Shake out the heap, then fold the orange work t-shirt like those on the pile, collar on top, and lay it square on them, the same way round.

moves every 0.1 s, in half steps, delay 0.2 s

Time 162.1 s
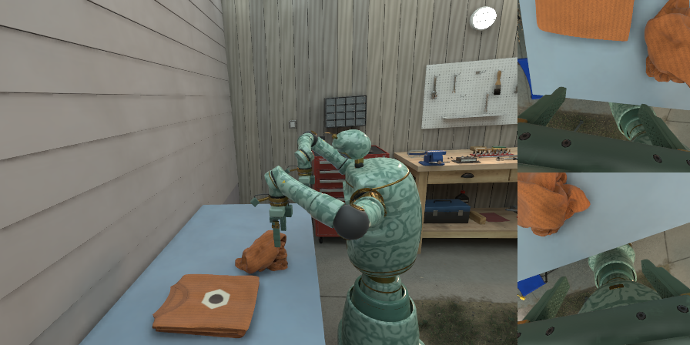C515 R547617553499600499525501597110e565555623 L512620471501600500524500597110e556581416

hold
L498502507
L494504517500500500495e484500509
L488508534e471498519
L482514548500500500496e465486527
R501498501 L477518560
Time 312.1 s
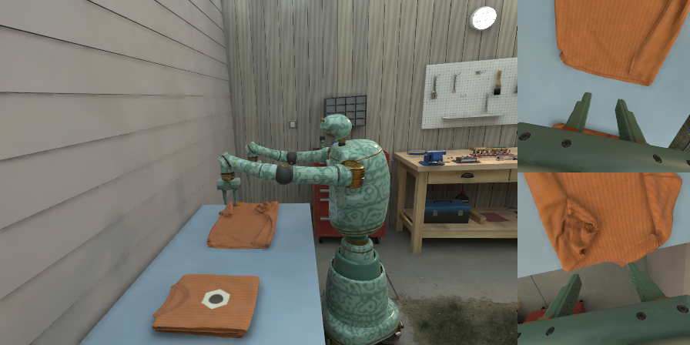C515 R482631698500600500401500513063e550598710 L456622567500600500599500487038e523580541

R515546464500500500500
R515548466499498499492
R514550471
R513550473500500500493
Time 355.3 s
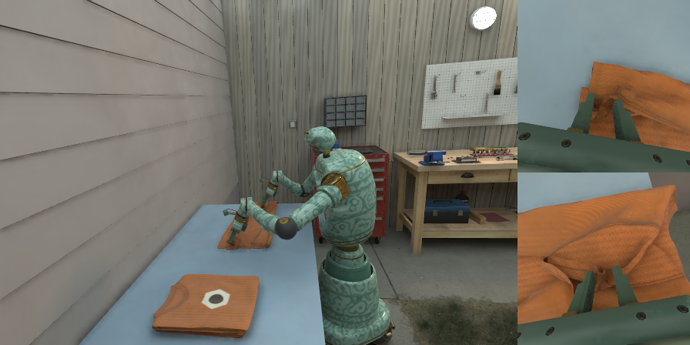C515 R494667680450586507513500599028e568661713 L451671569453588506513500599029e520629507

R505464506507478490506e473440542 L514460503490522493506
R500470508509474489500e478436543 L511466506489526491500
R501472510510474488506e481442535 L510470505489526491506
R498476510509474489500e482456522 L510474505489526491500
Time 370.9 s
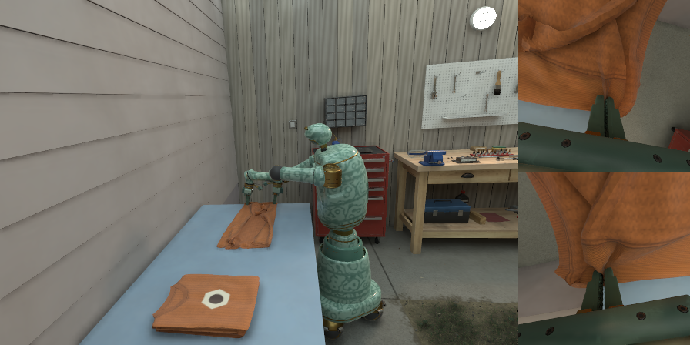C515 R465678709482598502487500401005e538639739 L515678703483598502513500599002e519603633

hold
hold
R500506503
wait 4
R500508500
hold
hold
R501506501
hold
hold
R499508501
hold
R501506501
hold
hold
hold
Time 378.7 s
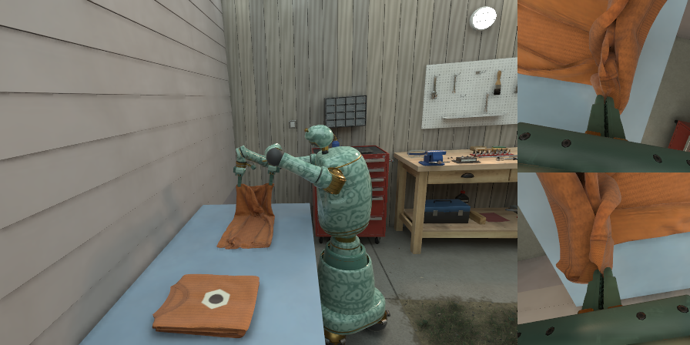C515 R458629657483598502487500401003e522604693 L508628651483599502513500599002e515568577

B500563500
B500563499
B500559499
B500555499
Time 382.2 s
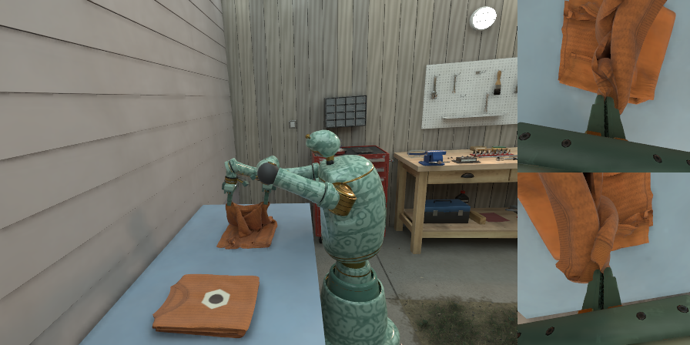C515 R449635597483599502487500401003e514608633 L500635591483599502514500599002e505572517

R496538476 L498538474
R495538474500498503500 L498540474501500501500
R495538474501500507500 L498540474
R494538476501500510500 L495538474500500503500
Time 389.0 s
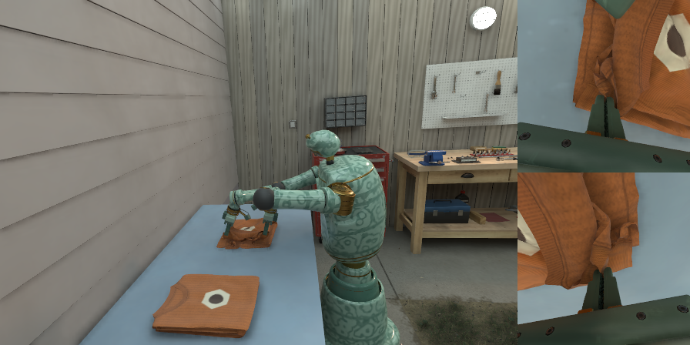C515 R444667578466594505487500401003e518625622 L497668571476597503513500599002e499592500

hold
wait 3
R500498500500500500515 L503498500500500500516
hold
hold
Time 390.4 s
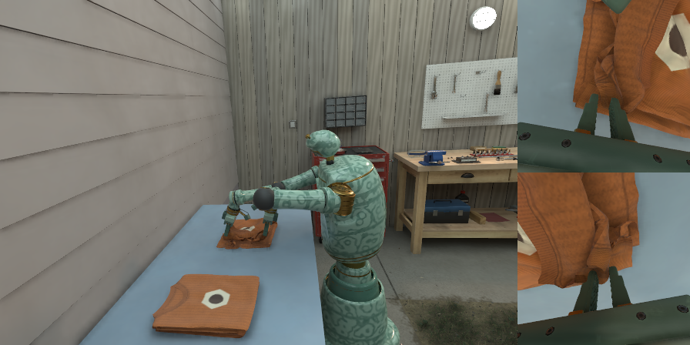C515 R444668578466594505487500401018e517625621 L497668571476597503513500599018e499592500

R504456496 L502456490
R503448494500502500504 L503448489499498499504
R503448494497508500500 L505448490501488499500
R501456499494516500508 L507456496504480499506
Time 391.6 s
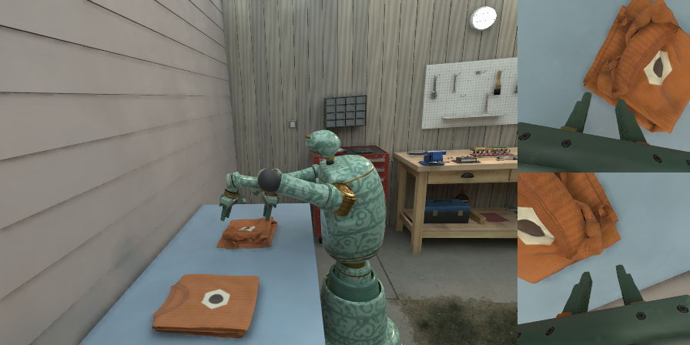C515 R445644577469595505459492409044e515613618 L499643568478598502477493597043e505572497

R498474507492520500500 L508474500506474497500
R498476510493520498505 L508476503506474497506
R498478510493522498500 L508478503506474497500
R497480511494522500505 L510482502506474497505
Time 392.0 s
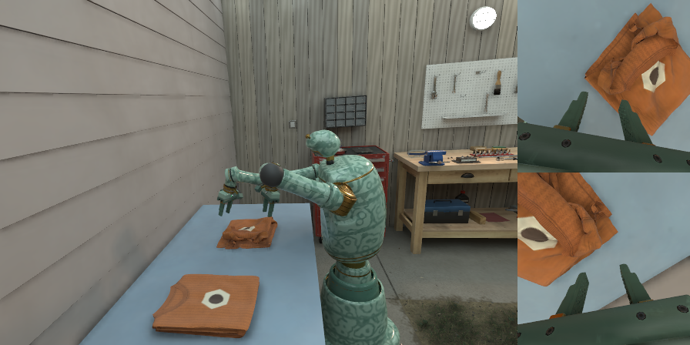C515 R444638579471595504445487417054e515608618 L501638568480598501457490590054e508567497

R497484514494522500500 L510484505506474497500
R495486515493522498505 L511486506504474499505e517470509
R494486517492522500500 L511488506504474499500e524462513
R495488518492520500504 L511490506506474497504e527460513
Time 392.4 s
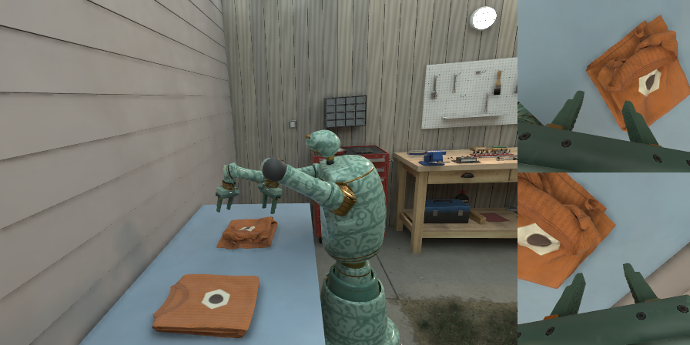C515 R443634582473596504430484430064e515604617 L503634569481598501438487577064e512561498

R495494518494518500500 L510492507506476497500e526462516
R494496517496516498500 L508494506504480499500e525466515
R495496513497514500500 L508498506504484499500e517478512
R498496510497510500500 L504498504503490500500
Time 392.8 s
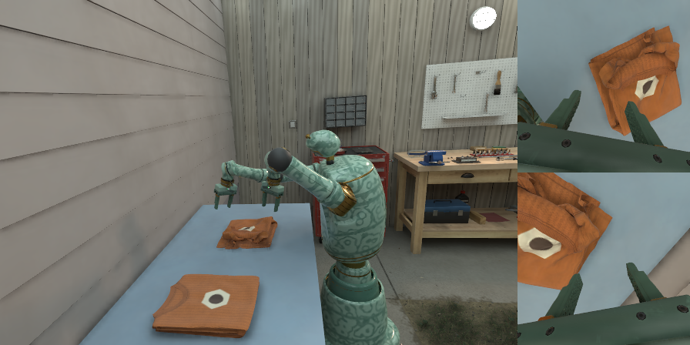C515 R442633585474596504422481441068e515603618 L505632571482598502426486565068e516554500

hold
R500500503500500500503 L503500500
hold
hold
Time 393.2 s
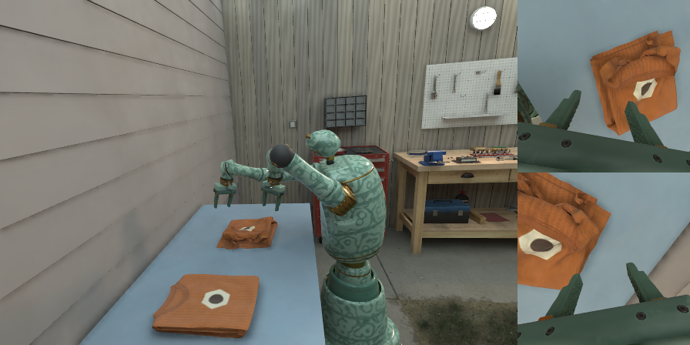C515 R441632587475597503418480446069e515602619 L505632571482598502422485560068e518551502

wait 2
R500498503499502501500 L496498501499502499500
R498496504499504501500 L491498503499508499497
R498496507499504501500 L489500505497512500500
R498496507497506500500 L483502505497516500500
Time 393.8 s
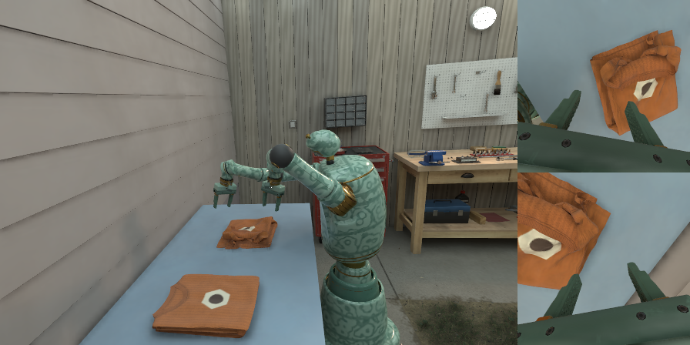C515 R441632587474597503418480446071e515602619 L505632571483599502422485561068e518551502

R498496513497508500500 L479504506497522500500
R497494514497510500500 L477506508496524501494
R497494517497510500500 L476510509496524501500
R497494517499510501500 L474510511496524501496
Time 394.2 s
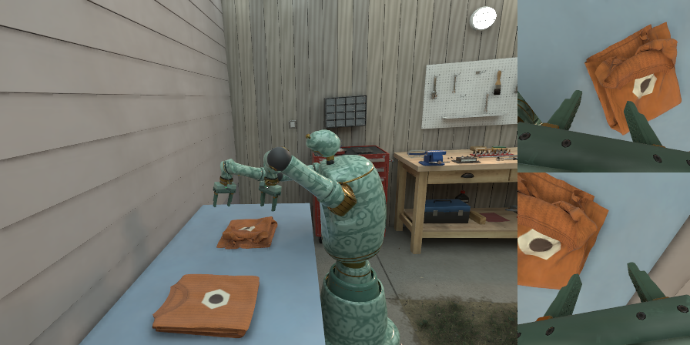C515 R440632589474597503416479450071e515602620 L501633572484599502431487571065e515554503

R497496517499510501500 L474512511496524501500
R497496517497510500500 L474514511496524501497
R498496518497510500500 L474516511496524501500
R498496518497508500500 L474520511496524501496
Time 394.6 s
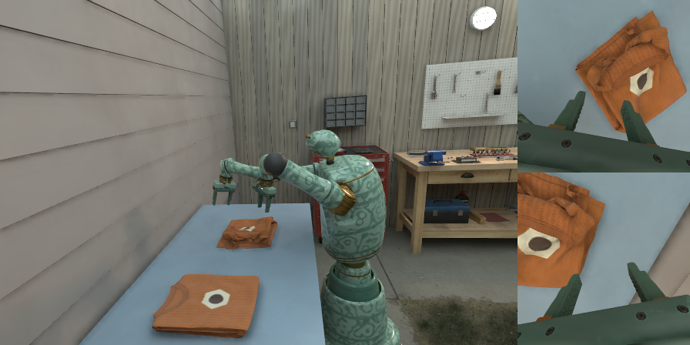C515 R439631593474596503412478457071e514601622 L496635575483599502445489583055e511559504

R498496518497508500500 L474522511496524501500
R497496520497510500500 L473522512496524501497
R497496520497510500500 L473522512497524500500
R499498520499510501500 L473524512497524500496
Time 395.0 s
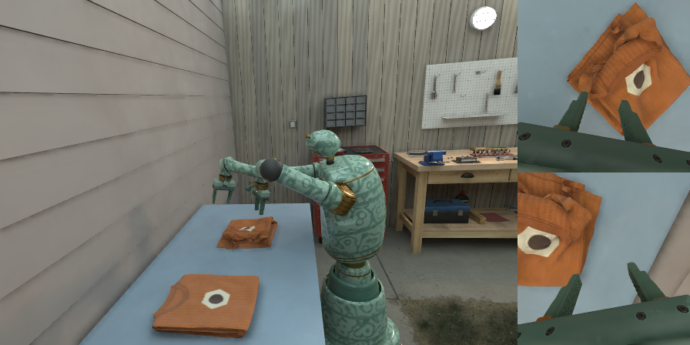C515 R438630597474597503409477464071e514601624 L490640577483599502462492592048e507566506

R499498520499510501500 L473526512496524501500
R498498521497510500500 L473528512496524501497
R498496521496510501500 L473528512496524501500
R497498520496510501500 L473532512496524501500
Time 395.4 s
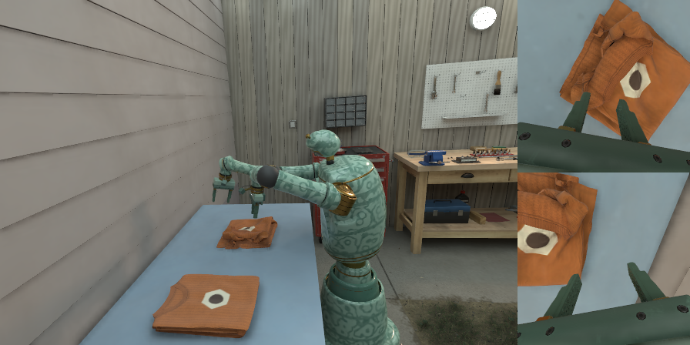C515 R438630601474597503407476472071e514601627 L483645580484599502479495598041e504573509

R497500523496514501500 L470540515496524501500
R498498527496520501500 L468550516496524501500
R501498524494522500500 L471560516496522501500
R501498518494520500500 L478566512499520501500
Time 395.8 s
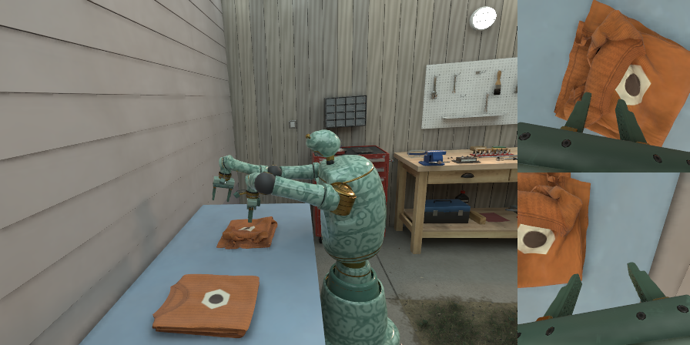C515 R437630606474596503405475481071e514602630 L477653583484599502498498600038e501581513

R500498511497512500500 L490564507499512501500
R500500506 L496554501
L500540500501500501500
R503498500 L501528499
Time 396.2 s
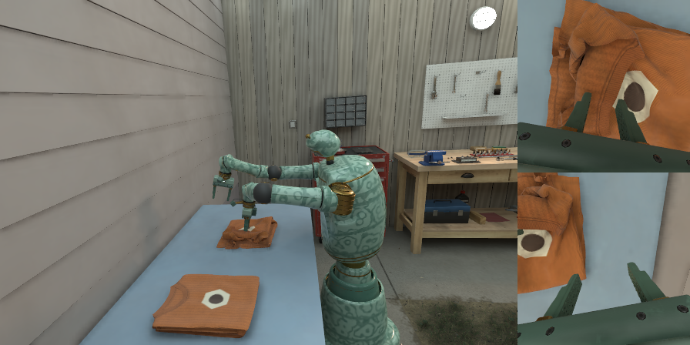C515 R436630611474597503403475495071e514602632 L472667585484599501512500599038e499593517

L501514499
hold
hold
hold
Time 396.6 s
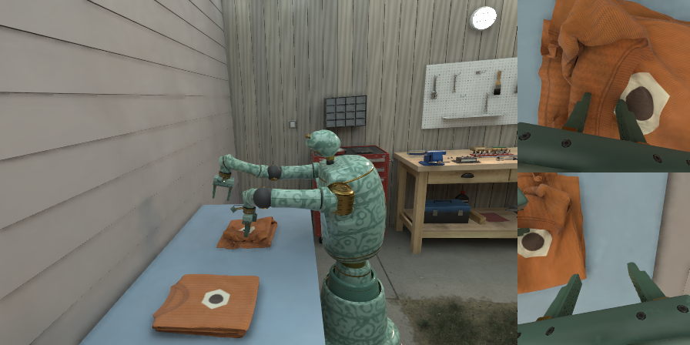C515 R436630611474597503403475495071e514602632 L471674585483599502512500599038e498597517

hold
L501498501500500500490
L501498501500500500490
L500500500500500500490
L501500499500500500490
L501500499500500500490
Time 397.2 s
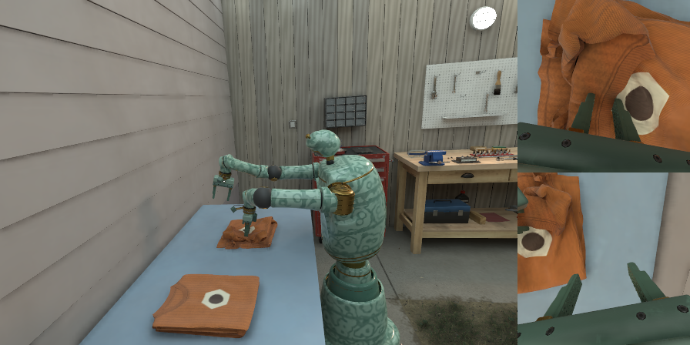C515 R436630611474597503403475495071e514602632 L472674586483599502512500599028e498597517

L500498500500500500491
L501498501500500500493
hold
hold
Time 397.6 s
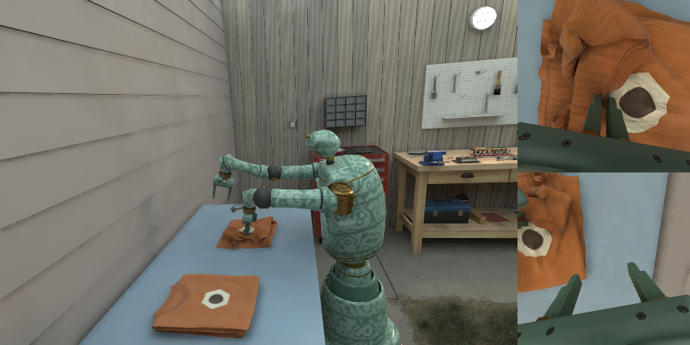C515 R436630611474597503403475495071e514602632 L471674586484599502512500599004e498597517

hold
hold
hold
L501500499
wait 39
L500486497
L499472493
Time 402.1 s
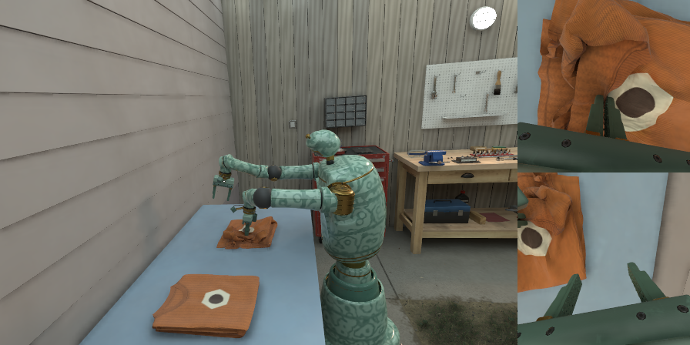C515 R436630611474597503403475495071e514602632 L472674585483599502512500599004e498597517

L500468489
L499472487
L498476486
L499480484499502501500
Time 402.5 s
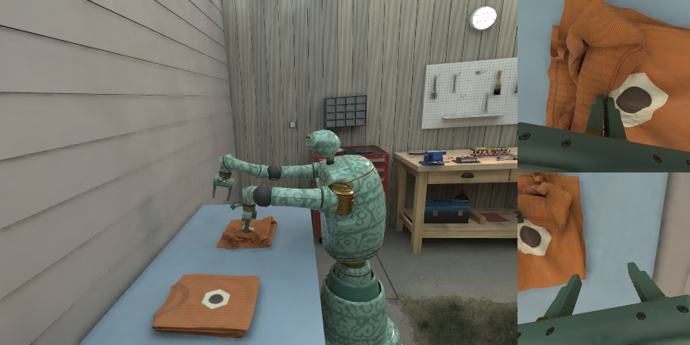C515 R436630611474597503403475495071e514602632 L471669584483599502512500599004e498594515

L499482482
L499484482
L499488479
L498490474
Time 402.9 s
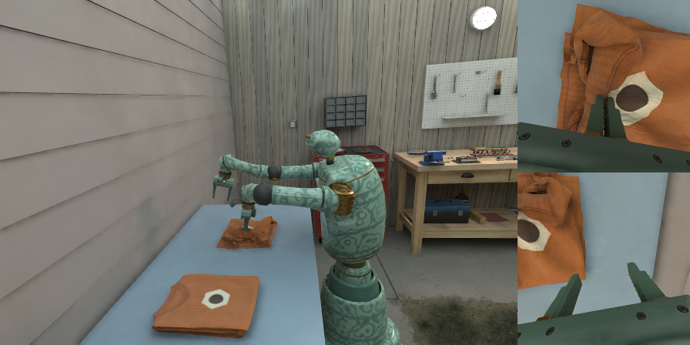C515 R436630611474597503403475495071e514602632 L471664580483598502513500599004e499591511

L498490472
L497492473
L499496484
L500498494
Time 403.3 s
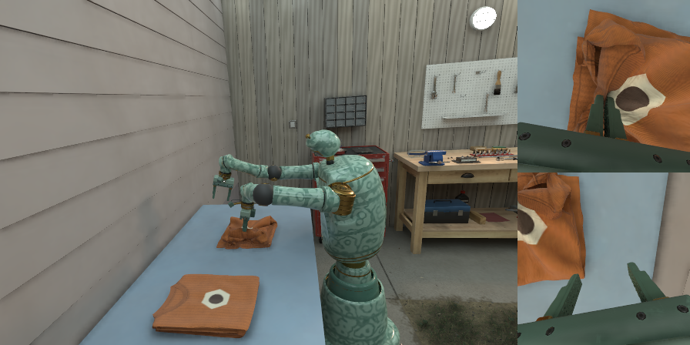C515 R436630611474597503403475495071e514602632 L470663575483598502513500599004e499590506

hold
hold
hold
hold
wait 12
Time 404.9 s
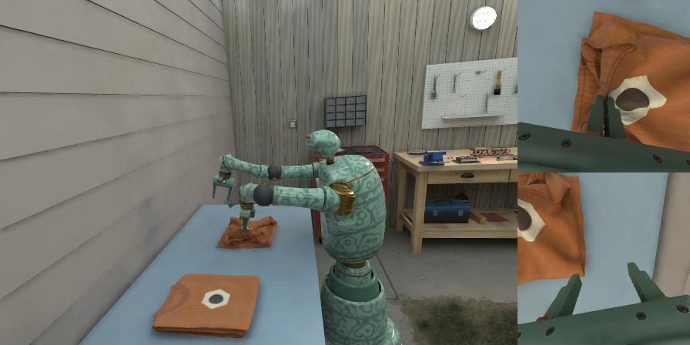C515 R436630611474597503403475495071e514602632 L470663573483599502513501599004e499589505

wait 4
L504496516
L506494530501500501500
L506494536
L506496533
L505498531
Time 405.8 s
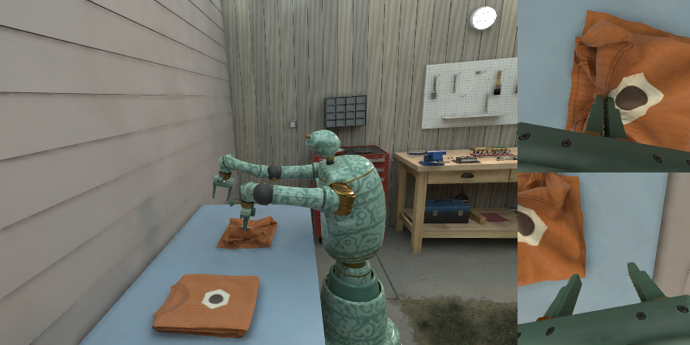C515 R436630611474597503403475495071e514602632 L470662577482598502513500599004e499589507

L505500531
L505508531
L506516530
L505522520
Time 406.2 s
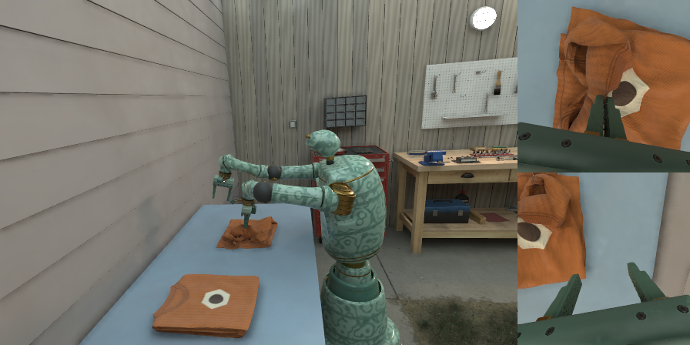C515 R436630611474597503403475495071e514602632 L471662585482598502513500599004e499590514

L501526507
L500528494
L500526486
L499516487
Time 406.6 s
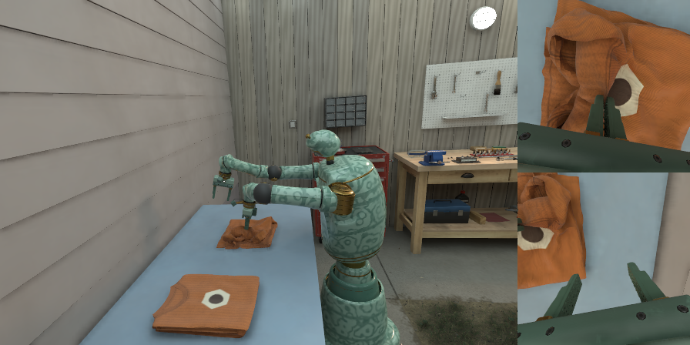C515 R436630611474597503403475495071e514602632 L472667588482598502513500599004e499593519

hold
hold
hold
hold
L501500501501500499526
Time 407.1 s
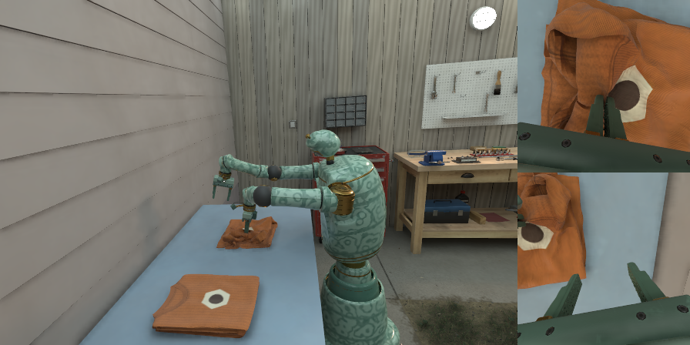C515 R436630611474597503403475495071e514602632 L471671586482598502513500599004e499595517

hold
L501498499
L501498499
hold
hold
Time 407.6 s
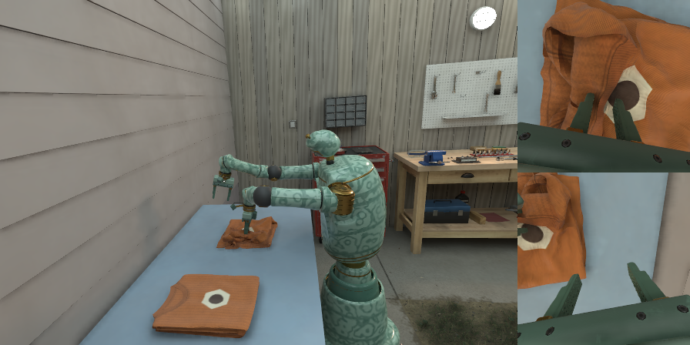C515 R436630611474597503403475495071e514602632 L471671586483599503513499599030e498595517

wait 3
L501488499
L501474499
L503460497499498501500
L503450494499498501505
